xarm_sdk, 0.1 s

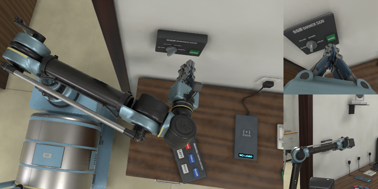R 263 -615 1255, 91 -8 -40, -28 -84 -46, 0. Camera -36 -498 2072, 22 3 -97, 12 -99 0
arm.set_servo_cartesian([263.0, -615.2, 1254.7, -131.3, -52.3, -60.2])
arm.set_gripper_position(0)

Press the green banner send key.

arm.set_servo_cartesian([276.7, -625.6, 1254.2, -139.9, -48.6, -55.0])
